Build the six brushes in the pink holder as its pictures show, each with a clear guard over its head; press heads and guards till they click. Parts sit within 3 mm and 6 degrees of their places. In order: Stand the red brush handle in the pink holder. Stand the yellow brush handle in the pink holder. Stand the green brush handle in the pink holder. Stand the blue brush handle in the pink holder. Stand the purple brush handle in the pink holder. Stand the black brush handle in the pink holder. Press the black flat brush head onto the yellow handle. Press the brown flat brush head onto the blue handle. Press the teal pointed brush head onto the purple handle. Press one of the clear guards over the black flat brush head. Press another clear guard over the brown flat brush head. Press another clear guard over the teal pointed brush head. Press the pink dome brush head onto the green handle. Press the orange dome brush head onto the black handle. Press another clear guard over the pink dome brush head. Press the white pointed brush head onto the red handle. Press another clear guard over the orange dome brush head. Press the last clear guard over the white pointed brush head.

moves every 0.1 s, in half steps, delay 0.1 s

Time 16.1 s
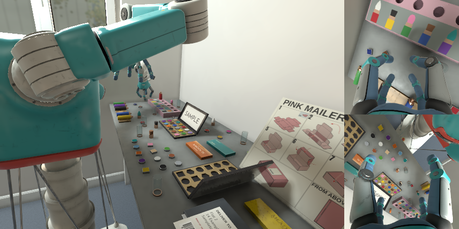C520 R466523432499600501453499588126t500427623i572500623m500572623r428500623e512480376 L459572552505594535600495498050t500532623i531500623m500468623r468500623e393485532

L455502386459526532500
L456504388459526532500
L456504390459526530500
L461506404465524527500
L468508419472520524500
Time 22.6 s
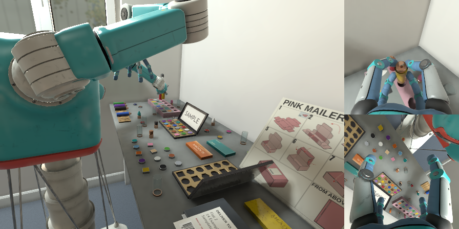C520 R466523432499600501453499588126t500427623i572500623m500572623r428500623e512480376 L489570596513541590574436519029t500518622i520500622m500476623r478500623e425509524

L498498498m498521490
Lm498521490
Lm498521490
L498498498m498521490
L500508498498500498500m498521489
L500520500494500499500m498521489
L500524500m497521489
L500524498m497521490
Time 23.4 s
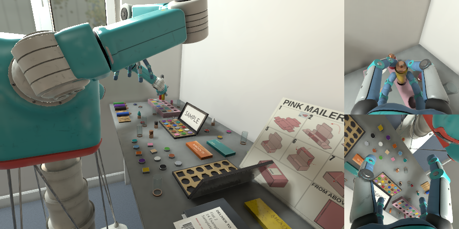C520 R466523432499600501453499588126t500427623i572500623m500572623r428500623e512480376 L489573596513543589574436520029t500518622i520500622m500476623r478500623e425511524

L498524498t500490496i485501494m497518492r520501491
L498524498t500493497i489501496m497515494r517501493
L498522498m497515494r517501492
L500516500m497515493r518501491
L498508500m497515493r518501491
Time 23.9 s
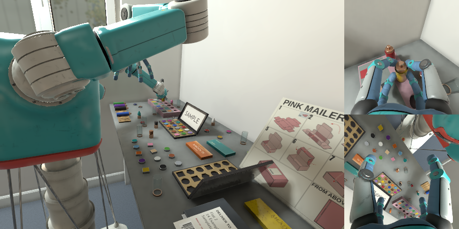C520 R466523432499600501453499588126t500427623i572500623m500572623r428500623e512480376 L489580596513544589574436521030t500519622i520500623m500476623r478500624e427517523

Lm497515494r518501491
Li489501495m497515494r518501491
Li489501495m497515494r518501491
Li489501495m497515493r519501491
Li489501495m497515493r519501491
Li489501495m497515494r519501491
Li489501495m497515494r519501491
L500498498t500494498i492501497m497511496r514501494
Lt500498499i497500499m499504499r505500498
L500500498t500501500i501500500m500499500r499500500
Lt500502500i502500500m500498500r498500500
Lt500503500i503500500m500496500r497500500
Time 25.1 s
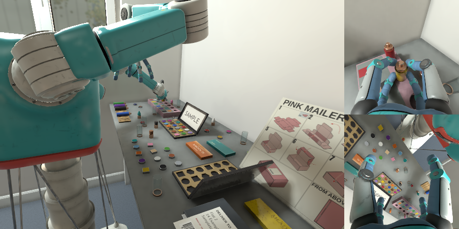C520 R466523432499600501453499588126t500427623i572500623m500572623r428500623e512480376 L489582596513544589574436521032t500521623i522500623m500475623r477500624e427518522

Lt500504500i504500500m500495500r496500500
Lt500510500i509500500m500491500r491500500
L498496500m500494500r493500500
Lt500506500i505500500m500498500
Li502500500
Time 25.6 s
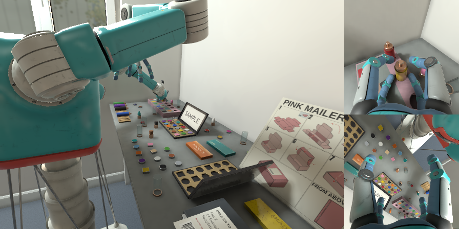C520 R466523432499600501453499588126t500427623i572500623m500572623r428500623e512480376 L489582596513544589574436521050t500531623i530500623m500467623r469500624e427518522

L498494500
hold
L498490498
L500470498
L497448496498502500500
L482438483491506508500
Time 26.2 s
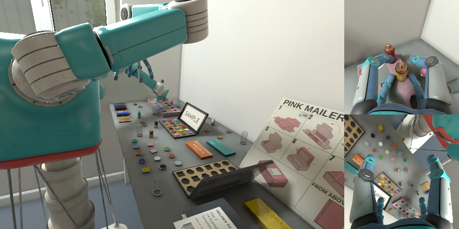C520 R466523432499600500453499588126t500427623i572500623m500572623r428500623e512480376 L489580596513544589574436521050t500532623i531500623m500468623r468500624e427516523

L461440465483510518500
L439460447473516528500e432408526
L420480436466522535500
L412494444463526538500
L405500461459526539500
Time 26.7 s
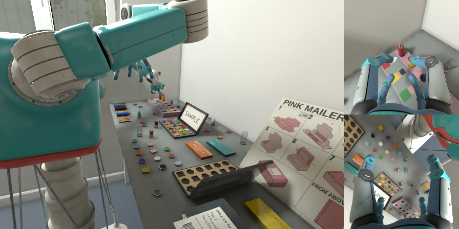C520 R466523432499600501453499588126t500427623i572500623m500572623r428500623e512480376 L477568585513562577587455521050t500532623i531500623m500468623r468500624e411495530

L403504482459524539500
L401506495461524540500e427494510
L400506501461526540500
L399508503459526541500
L401506503461526538500
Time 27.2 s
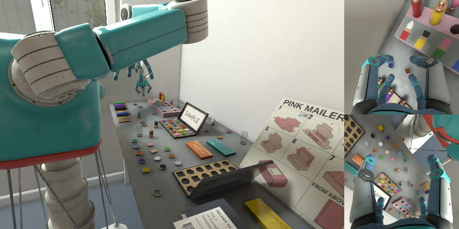C520 R466524432499600500453499588126t500427623i572500623m500572623r428500623e512480376 L451571580500588548600496507050t500532623i531500623m500468623r468500624e390489533

L400506501461526538500
L400508501461526540500
L407508502463526538500
L417508502466522533500
L431510501473518528500
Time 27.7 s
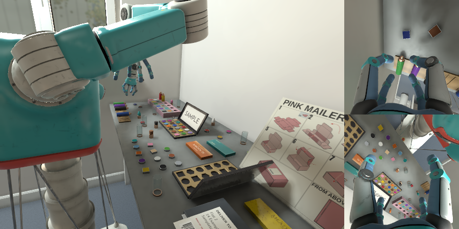C520 R466523432499600501453499588126t500427623i572500623m500572623r428500623e512480376 L424573580474595517593529478050t500532623i531500623m500468623r468500624e383491534

L455518501483512520500
L477522498492506510500
L492514500
L496504501
hold
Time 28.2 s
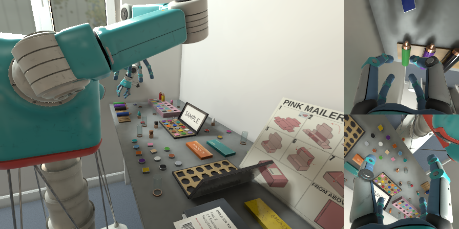C520 R466523432499600501453499588126t500427623i572500623m500572623r428500623e512480376 L413578580461592506585538464050t500532623i531500623m500468623r468500624e385495535

L500498498500500500500
hold
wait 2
L498518500
L500538500
L500552500
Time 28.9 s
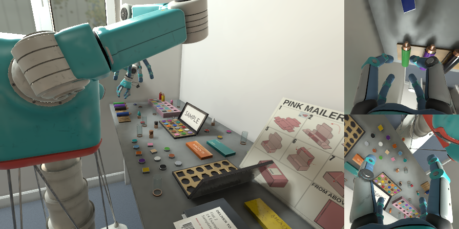C520 R466523432499600501453499588126t500427623i572500623m500572623r428500623e512480376 L413580580461592506585538465050t500532623i531500623m500468623r468500624e385496535

L500552500e523528504
L500542500e523522502
L500528500
L498514498
hold
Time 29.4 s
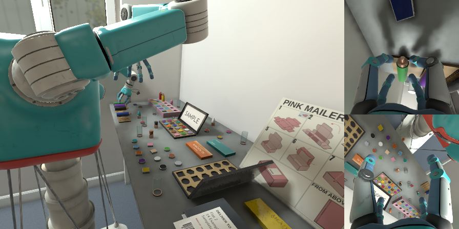C520 R466523432499600500453499588126t500427623i572500623m500572623r428500623e512480376 L413593580461592506585538465050t500532623i531500623m500468623r468500624e390502535

L500498500
hold
hold
hold
L498498498t500496500i496500500m500503500r505500499
Lt500495500i495500500m500504500r506500499
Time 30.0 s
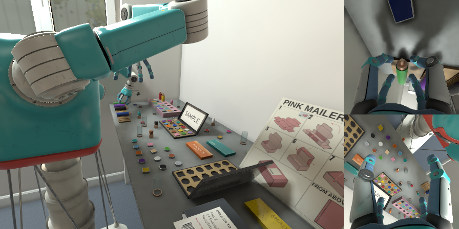C520 R466523432499600501453499588126t500427623i572500623m500572623r428500623e512480376 L413594581461592506585538465050t500532623i531500623m500468623r468500624e391503536

Lt500495500m500504500
Lt500495500i495500500m500504500r505500500
L500498500t500495500i495500500m500504500r504500500
Lt500495500i495500500m500504500r504500500
Lt500495500i495500500m500504500r504500500
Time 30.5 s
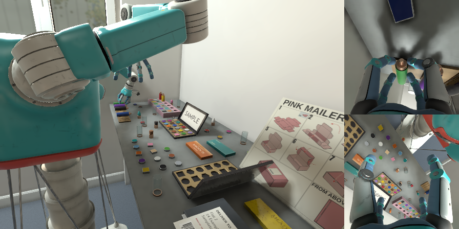C520 R466523432499600501453499588126t500427623i572500623m500572623r428500623e512480376 L413594581461592506585538465038t500524623i525500623m500473623r475500623e391503536

L498498498t500495500i498500500m500504500r505500500
Lt500499500m500501500r501500500
Lt500494497i490500496m500509497r509500496
Lt500489494i482500491m500517492r516500492
Lt500485492i478500488m500521489r521500489
Lt500486493i479500490m500521490
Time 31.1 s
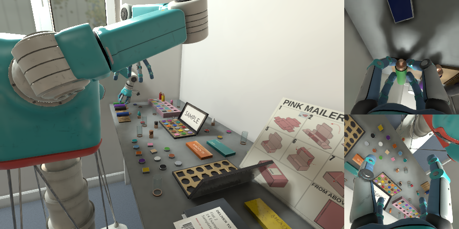C520 R466523432499600501453499588126t500427623i572500623m500572623r428500623e512480376 L413594580461592506585538465031t500520623i522500623m500476623r478500623e391503536

L500494500i480500491
L508478498i481500491m500520491
L517456495
L530434486504498497500
L537422472507496495500
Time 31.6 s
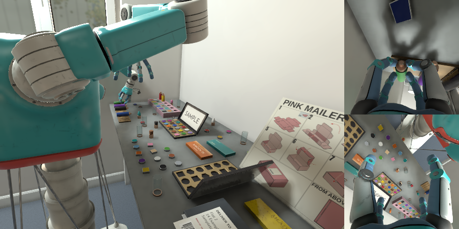C520 R466523432499600500453499588126t500427623i572500623m500572623r428500623e512480376 L415589580461592506585538464028t500519622i520500622m500478622r479500622e390500535

L545416446514490487500m500506497r506500497
L551416425519486482500i480501490m501501500r502501500
L558416419524482479500t500486493i480501490m501500501r501501501
L565422424530478476500i480502490m502500501r500502501e479456486
L578438438533474473500t500487493i480502489m502500500r501502500
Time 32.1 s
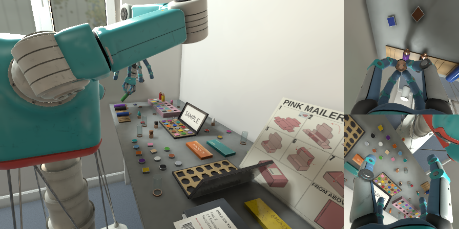C520 R465523432499600500453499588126t500427623i572500623m500572623r428500623e512480376 L428568565472595516593531479017t500519622i521500623m500488618r489500618e381487533

L585454455537472468500i480503489m503501500r501503500
L591474474540472466500i480503489m503500500r501503500
L589490489540470466500t501487493i479504489m504500500r501504500
L589496497540470466500t501487493i479504489m504500500r500504500
L587498499540472466500t501487493i479504488m505500500r500505500
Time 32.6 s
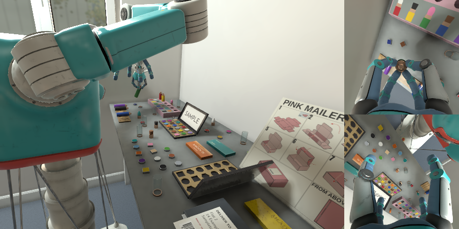C520 R465523432499600501453499588126t500427623i572500623m500572623r428500623e511480376 L451557555491589545599505510017t500519622i520500622m500488619r489500619e389481530

L588500501540472466500t501487493i479505488m505499500r500505500e593506484
L589502505540470466500t501486493i479505488m505499501r500505500
L588506524540470466500t501486493i479505488m505499501r500506500
L586514546541472468500t501486493i479505488m506499501r499506501
L579520572537474470500t501486493i479505488m506500500r499506501
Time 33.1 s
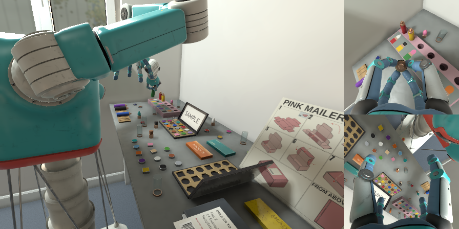C520 R466523432499600501453499588126t500427623i572500623m500572623r428500623e512480376 L476558558500568574589466531019t500519622i520500622m500487619r488500619e414485526

L568526589533476473500t501486493i479506488m506500500r499506501
L551532586526482477500t501486492i479506488m506500500r499506500
L538534572521488482500t501486492i479506488m507499500r500507500
L521532543512492489500t501486492i479506488m507500500r501507499
L505528517t501486492i480506488m507500500r501507499
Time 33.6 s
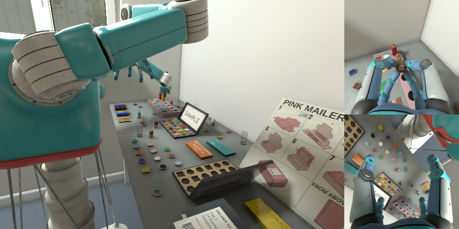C520 R466523432499600501453499588126t500427623i572500623m500572623r428500623e512480376 L494566579497545589571438534019t500518622i519500621m500486620r486500620e433506518

L499514504502500500500t501489494i483506491m506499501r499506500
Lt501491496i487505494m505498501r499505501
L498498500t501491496i485505493m505499501r500505501
Lt501490495i484504492m505500500r501505500
Lt501490495i485504493m505501499r502505499
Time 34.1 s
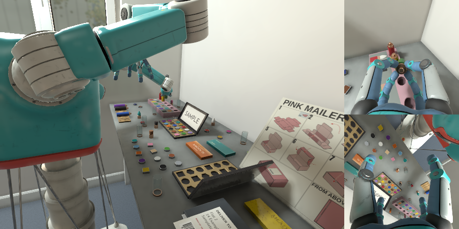C520 R466523432499600501453499588126t500427623i572500623m500572623r428500623e512480376 L495570581496543590570436533021t500517621i517500621m500483621r483500621e436511517

Lt501490495i486504493m505501499r503505499
Lt501490495i487504493m505501499r503505499
Lt501490495i487505494m505501500r503505499
L498492498t501490495i487505494m505501500r503505499
L494478491t501490495i487505494m505501500r503505499
L489460476t501490495i487505493m505502499r503505498
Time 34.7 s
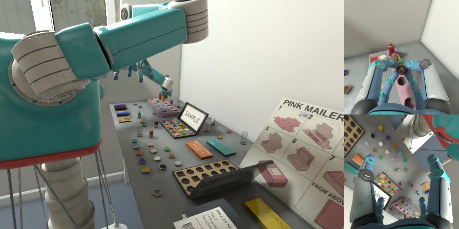C520 R466523432499600500453499588126t500427623i572500623m500572623r428500623e512480376 L495570581496543590570437533021t500517621i517500621m500482621r483500621e435511517

Re500500500 L479450443t501490495i487505493m505502499r503505498e480434512
L468446410t501490495i487505493m505502499r503505498e475420509
L457446396t501490495i486505493m505503499r504505499
L449448396t501488494i484505492m505505498r507505498
L434448403t501487493i483505490m505507497r509505496
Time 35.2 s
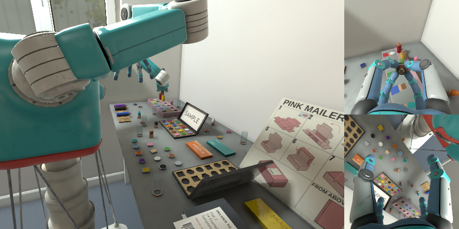C520 R466523432499600500453499588126t500427623i572500623m500572623r428500623e511480376 L487557561497543590570436533021t500517621i517500621m500482621r483500621e430494520

L421450409t501487492i482505489m505508496r510505495
L409454422500498498500t501487493i483505490m505507496r510505495
L402458436t501488494i484505492m505507497r509505496e445456513
L409466451t501489494i485505492m505506497r509505496e449464510
L423472460t501488493i485505492m505506497r509506496e457474508
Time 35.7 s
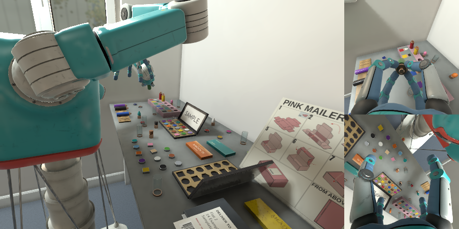C520 R466523432499600500453499588126t500427623i572500623m500572623r428500623e512480376 L464545540497543590569436533020t500516621i517500620m500483620r484500621e417480523

L444480472t501487493i483505491m505506497r509506496
L464486483t501487493i483506491m505506497r509506496
L482492489t501490494i487506493m505503499r506506497
Lt501492496i490505495m505500500r503505499
Lt501491495i489505495m505500500r503505499
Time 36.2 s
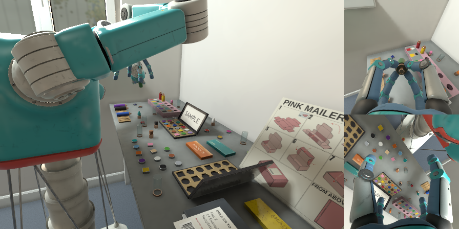C520 R466523432499600501453499588126t500427623i572500623m500572623r428500623e512480376 L453541535496543590569436533020t500516621i517500621m500483621r483500621e409476524

Lt501490495i487505494m505501500r503505499
Lt501490495i487505494m505502500r503505499
Li487505494m505502499r504505498 B500500496
Li487505494m505502499r504505498 B499500490
Li487505494m505502499r504505498 B498500481
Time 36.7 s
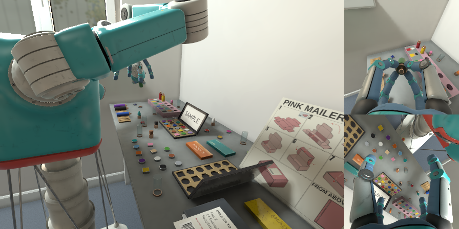C520 R466523432499600500453499588126t500427623i572500623m500572623r428500623e511480376 L454541535496543590569436533021t500516621i517500621m500482621r483500621e409476524

Li487505494m505502499r504505499 B498500472
Li487505494m505502499r504505499 B497499465
L502498500i487505494m505502499r504505498 B496498459
Li488505494m505502499r504505498 B495496452
R500498498 L500498498500502500500i488505494m505502499r504505498 B495495446
